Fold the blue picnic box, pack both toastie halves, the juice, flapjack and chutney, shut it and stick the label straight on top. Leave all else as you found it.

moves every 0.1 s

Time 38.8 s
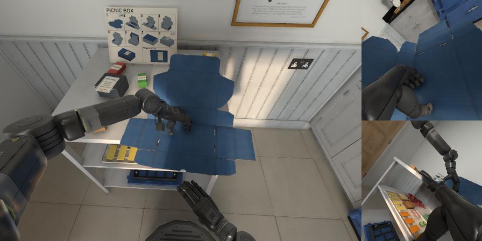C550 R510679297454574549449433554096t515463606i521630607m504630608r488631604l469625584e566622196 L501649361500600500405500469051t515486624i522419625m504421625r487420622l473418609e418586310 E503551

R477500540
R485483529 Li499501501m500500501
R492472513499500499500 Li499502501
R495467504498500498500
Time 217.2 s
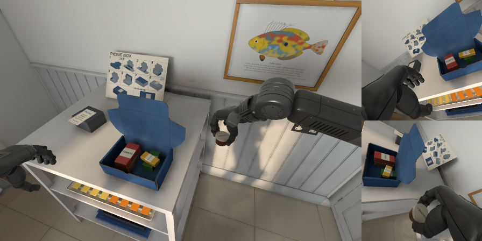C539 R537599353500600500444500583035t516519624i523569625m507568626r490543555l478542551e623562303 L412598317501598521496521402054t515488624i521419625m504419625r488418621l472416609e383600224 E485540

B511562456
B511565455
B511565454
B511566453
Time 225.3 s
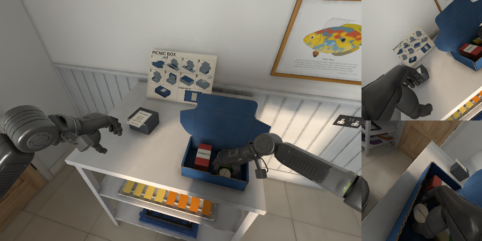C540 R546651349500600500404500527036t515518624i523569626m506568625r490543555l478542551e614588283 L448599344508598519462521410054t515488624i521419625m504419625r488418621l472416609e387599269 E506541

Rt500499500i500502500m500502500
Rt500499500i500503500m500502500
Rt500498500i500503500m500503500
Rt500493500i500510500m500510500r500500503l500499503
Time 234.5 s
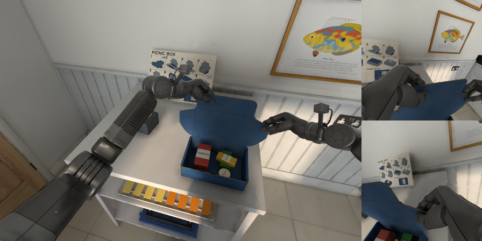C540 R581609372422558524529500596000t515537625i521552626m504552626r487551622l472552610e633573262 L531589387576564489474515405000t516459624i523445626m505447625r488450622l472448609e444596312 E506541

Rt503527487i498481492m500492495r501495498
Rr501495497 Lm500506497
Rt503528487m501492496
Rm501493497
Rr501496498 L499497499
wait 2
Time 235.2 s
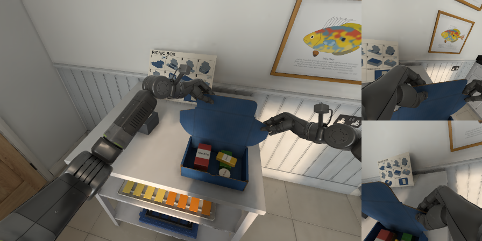C540 R581609372422558524529500596000t515538624i521550626m503550625r487549622l472549609e633573262 L531589387576564489474515405000t516459624i524446625m504448625r488450622l472449609e444596312 E506541

L498497497508501497500e490503497
L497497495516501495500
L496499493520500494500e485517488
L497499493520500494500e491519486
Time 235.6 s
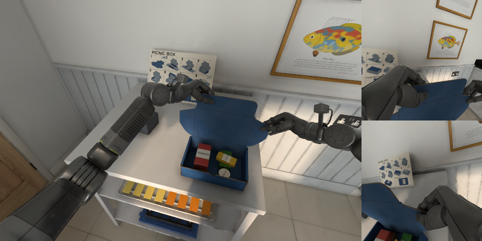C540 R581609372422558524529500596000t515538624i521550626m503550625r487549622l472549609e633573262 L530589386579561499474532409000t517459624i524445626m504448624r488452621l472449609e439600309 E506541

L497499494520500494500t501474488i496517492r500503498e497521485
L498499494520500494500
L498500493520500494500
R498498499 L497500493520500493500t500475488i496520491m500504498r500501500
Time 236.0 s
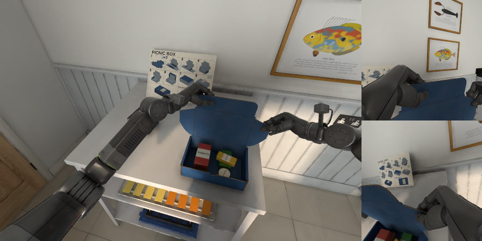C540 R581609372422558524529500596000t515538624i521550625m503550625r487549622l472549609e633573262 L530589385583555513477554419000t518459624i523444626m504449624r488454620l472449609e438607303 E506541

L496501492521501493500
L497501491520501494500t498475488i495519492m500503499
L497503490520500494500
L497504489518500494500i496520491m500502499
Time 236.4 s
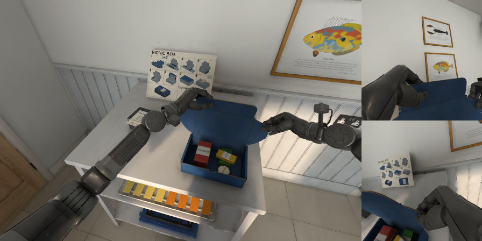C540 R581609372422558524529500596000t515537624i521550625m503550625r487550622l472549609e633573262 L530589383587543525481575437000t517458624i519444626m504449624r488454620l472449609e435611299 E506541

Rt503528487i498485493 L497505488519500494500i504518492
L497506487520500494500
L497508487521500494500
Ri495487494 L498510488521500493500t495476489i495519492e541515476
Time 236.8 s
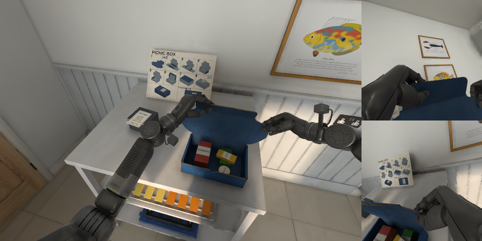C540 R581609372422558524529500596000t514536624i525548625m503550625r487550622l472549609e633573262 L528592379589528536488591460000t521458624i526444626m504450624r488454620l472449609e449622287 E506541

L498511489522500493500e530507485
L498513490522500494500i495521491e519502494
L498516492521500494500t496478489m501505497e512498501
L498518494521501494500e508495508
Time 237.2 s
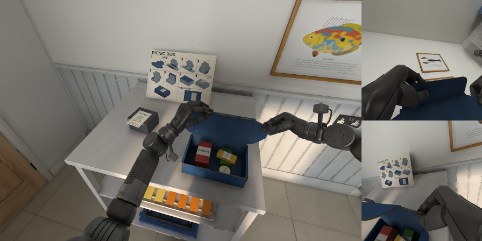C540 R581609373422558524529500596000t513537624i517548625m503550625r487551622l472549609e633573263 L527596376591509542496599487000t520457624i527444626m504448625r487452621l472449609e457624284 E506541

L500519495521501495500i492520491r501503498e507490514
L501520496520501495500e507486519
L501516497514501497500t494475488m500504498r502507496e505488516
L500510497507501499500i492518491l501502499e502493509
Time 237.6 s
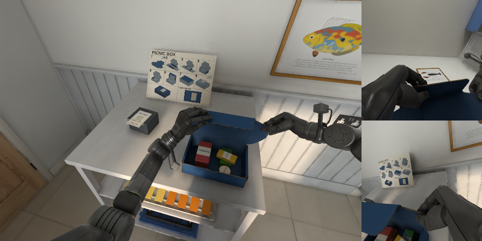C540 R581609373422558524529500596000t513537624i517549625m503550625r487551622l472549609e633573263 L527600376591493542503599511000t519459624i527447625m505447625r487449622l472448610e459620290 E506541

hold
L500505498
Lt495476489m500506497r501510495l503503499
hold
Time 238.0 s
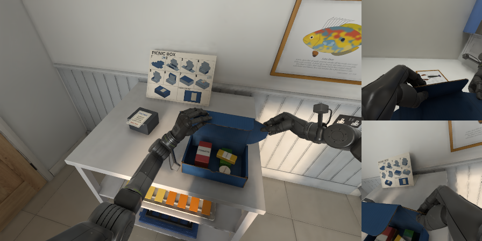C540 R581609373422558524529500596000t513537624i517549625m503550625r487551622l472549609e633573263 L527601375590490541504599515000t517459624i524446625m505447625r488448622l471448609e459619291 E506541

L500499499493501502500l504503499
L500492499486501504500r503511494
L500487499481501505500
L500485500480500506500
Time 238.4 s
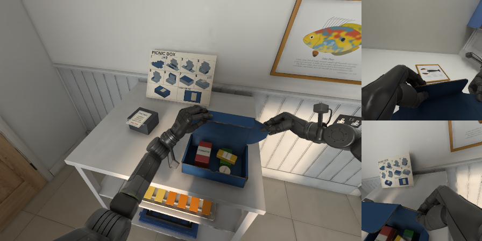C540 R581609373422558524529500596000t513537624i517549625m503550625r487550622l472549609e633573263 L527599375591498542501600504000t517459624i524447625m504447625r487450622l474450609e456622287 E506541

L500484502479500506500r501508496l501500499
L501484503480500506500e472498505
L500488502485500504500t496475488m500504498l498499500e477496507
L500493500m500503499l498498501e488497505
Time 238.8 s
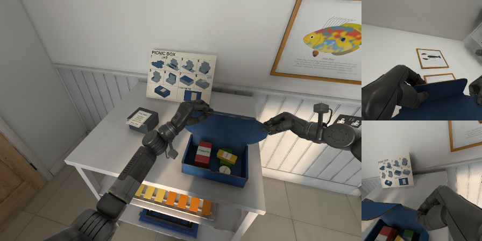C540 R581609372422558524529500596000t513537624i517549625m503550625r487550622l472549609e633573263 L528594377590516540493597477000t517460624i524446625m504449624r488453620l475450608e446622287 E506541

hold
hold
hold
hold
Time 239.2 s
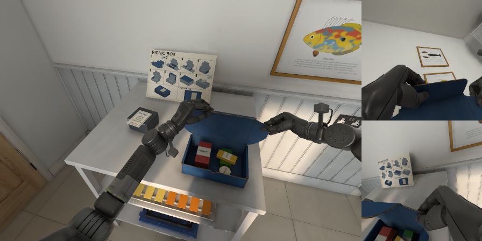C540 R581609372422558524529500596000t513537624i517549625m503550625r487550622l472549609e633573262 L528594377590518539492596473000t517460624i524446625m504449624r488453620l473449609e445622287 E506541

Lt497477490l500501500
Lt498489496i498508497m500501499r501503499
Lt500501500i500499500m500499500r500499500l500499500
Ll500498500
Lt499501500i500499500m500498500r500498500l500497500
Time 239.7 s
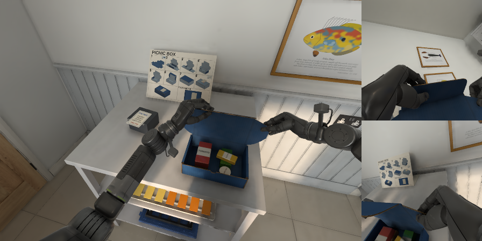C540 R581609372422558524529500596000t513537624i517549625m503550625r487550622l472549609e633573262 L528593377590518539492596474001t517462625i524444626m504448624r488452620l473448609e446622287 E506541

L499499499t500502500i500499500m500497500r500497500l500497500
Lt500503499i501497499m500496500r500496500l500496500
Lt499510499i500491499m500489500r500489500l500491500
Lt499514500i499484499m500485501r500485501l499484500
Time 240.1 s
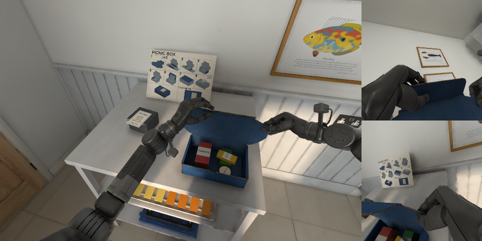C540 R581609372422558524529500596000t513537624i517549625m503550625r487550622l472549609e633573263 L528593377590518539492596474015t516468624i525438625m504440624r488444620l473440609e446622288 E506541

Lt499515501i498482500m500485501r500481501l500482500
Li497490500m500489500r500486501l500487500
Li498498500m500494500r500491500l500493500
Ll500497500
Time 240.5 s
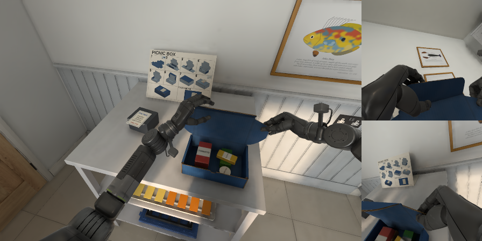C540 R581609372422558524529500596000t513537624i517549625m503550625r487550622l472549609e633573263 L528593377590518539492596474040t515480625i522425625m504426625r488426621l472424609e446622288 E506541

hold
Lr500499500
L496498498
L493498496
Rt504529487i502485494r501495497 L486496493
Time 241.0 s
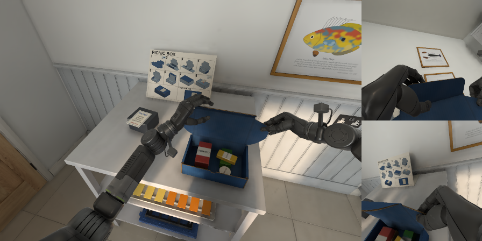C540 R581609372422558524529500596000t513537624i517549625m503550625r487550622l472549609e633573263 L527593377590518539492596474040t515481625i522426625m504426625r488425621l472423609e444622287 E506541

L480494491
L476494492498500500500
Ri499491496r501496498 L475494494494501501500
L477494502488501503500
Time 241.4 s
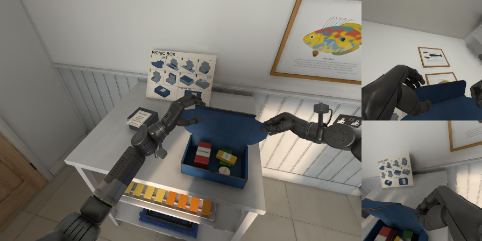C540 R581609372422558524529500596000t515537624i522549625m503550625r487549621l472549609e633573263 L519592374590520538492595470040t515481625i522426625m504426625r488425621l472423609e436623285 E506541

L480494511481501504500
L482495516477501505500
L483494518475501505500
L482496518475501505500
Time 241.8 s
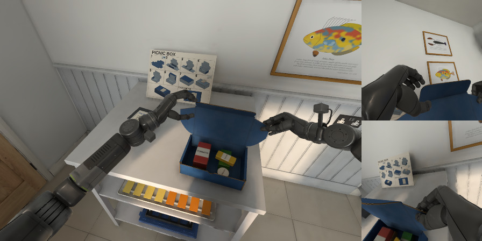C540 R581609372422558524529500596000t515538624i523551626m503550625r488549621l472549609e633573263 L513591378589533531486585448040t515481625i522426625m504426625r488425621l472423609e417609294 E506541

L482500517475501506500
L482503517475501506500
L482504518475501506500e483441522
L482506518474501506500e492448518
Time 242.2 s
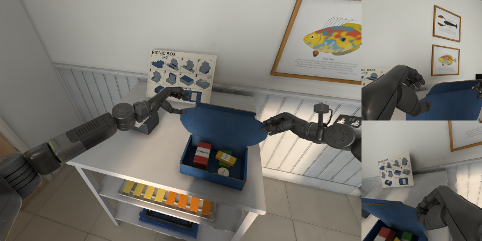C540 R581609372422558524529500596000t515538624i523551626m503550625r488549621l472549609e634573262 L506592386586549513479558421040t515481625i522426625m504426625r488425621l472423609e405584304 E506541

Rt502528487i497488495 L483507517474501506500
L484508516475501506500
L485511516475501506500
Ri499486494 L485512516475501506500
